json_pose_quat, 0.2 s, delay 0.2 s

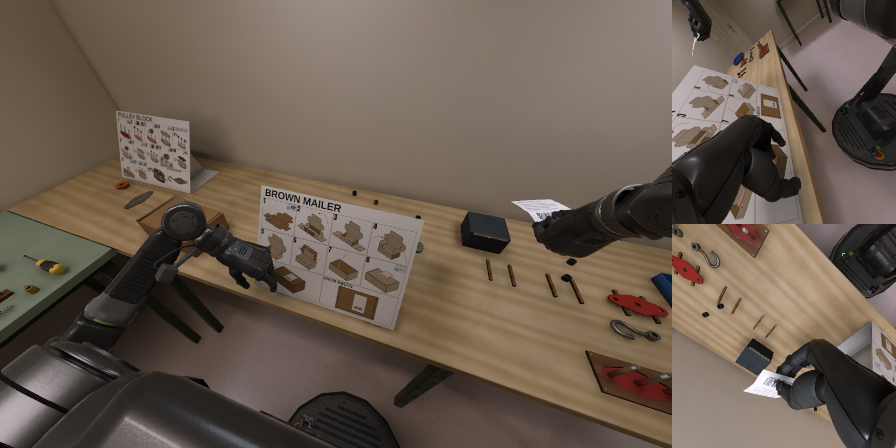R 504 -282 315, 95 -2 -31, -31 1 -95, 0, tips 14 44 122, 24 52 125, 7 56 126, -10 42 56, -22 42 51. L 278 290 123, 0 0 -100, -17 98 0, 34, tips 15 -13 124, 15 -80 125, 6 -43 74, -10 -40 66, -22 -39 60. Base. Head 18 44. Camera 70 26 612, 68 22 -70, 31 -95 0
{"right": {"position": [0.504, -0.282, 0.315], "rotation": [0.412, -0.565, 0.579, -0.419], "gripper": 0.000, "thumb": [0.014, 0.044, 0.122], "index": [0.024, 0.052, 0.125], "middle": [0.007, 0.056, 0.126], "ring": [-0.010, 0.042, 0.056], "little": [-0.022, 0.042, 0.051]}, "left": {"position": [0.278, 0.290, 0.123], "rotation": [0.000, -0.087, 0.996, 0.000], "gripper": 0.034, "thumb": [0.015, -0.013, 0.124], "index": [0.015, -0.080, 0.125], "middle": [0.006, -0.043, 0.074], "ring": [-0.010, -0.040, 0.066], "little": [-0.022, -0.039, 0.060]}, "base": [0.000, 0.000, 0.000], "head": [0.317, 0.775]}

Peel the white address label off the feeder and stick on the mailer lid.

{"right": {"position": [0.442, -0.275, 0.390], "rotation": [0.411, -0.565, 0.580, -0.419], "thumb": [0.016, 0.057, 0.117], "index": [0.021, 0.042, 0.121], "middle": [0.006, 0.050, 0.124], "ring": [-0.010, 0.043, 0.055], "little": [-0.021, 0.042, 0.051]}, "left": {"position": [0.277, 0.290, 0.123], "gripper": 0.033, "thumb": [0.015, -0.013, 0.125], "ring": [-0.010, -0.040, 0.067], "little": [-0.021, -0.040, 0.059]}}
